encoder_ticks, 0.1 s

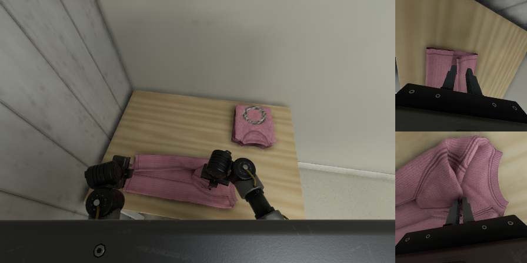R joints 2 -3 -21 89 -47 -93 86, 361 -72 26, 0 0 -100, -32 -95 0, 9. L joints -16 -3 2 118 11 -77 66, 389 282 102, 42 3 -91, 90 -18 41, 24. Torso joints 945. Base. Head 0 58. Camera 119 0 826, 53 0 -85, 0 -100 0
2075,2014,1808,3057,1516,995,3031,9,1866,2016,2075,3391,2173,1174,2794,24,945,0,0,2048,2048,2708

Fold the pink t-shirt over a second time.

2075,2014,1808,3056,1516,995,3032,7,1866,2016,2075,3391,2173,1174,2794,24,945,0,0,2048,2048,2708
